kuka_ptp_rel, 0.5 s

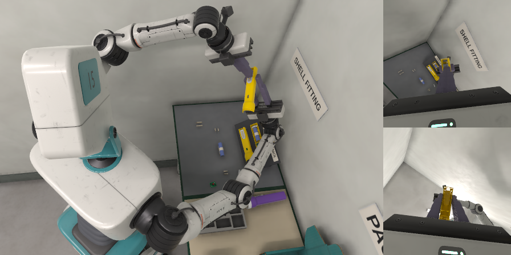R joints 56 18 -29 47 -1 86 12, 582 -156 407, -9 57 82, -25 78 -57, 29. L joints 125 -4 -84 51 103 -76 85, 567 -140 440, 48 -41 -78, 25 -78 57, 0. Torso joints 292. Base. Camera -36 -343 1043, 44 30 -85, 63 -78 5

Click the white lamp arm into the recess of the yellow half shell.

R: GRIP(21.0)
L: PTP_REL {A1 -1.56, A2 -1.24, A3 -0.46, A4 -1.23, A5 -0.95, A6 1.25, A7 -0.45}
